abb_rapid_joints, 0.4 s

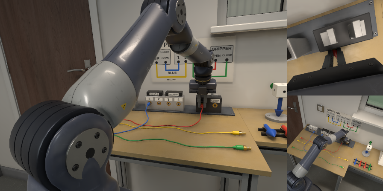R joints 19 60 47 5 60 -21, 696 -196 52, 24 0 -97, 0 -100 0, 13. Torso joints 438. Camera -122 -190 318, 91 31 -25, 31 -95 -6
MoveAbsJ [18.6,60.5,46.9,5.1,59.7,-21.0], vmax, fine, tool0;
g_MoveTo 13.2;
Set_torso [438.2];

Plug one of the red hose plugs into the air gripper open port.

MoveAbsJ [18.6,60.5,46.8,5.1,59.8,-20.9], vmax, fine, tool0;
g_MoveTo 30.2;
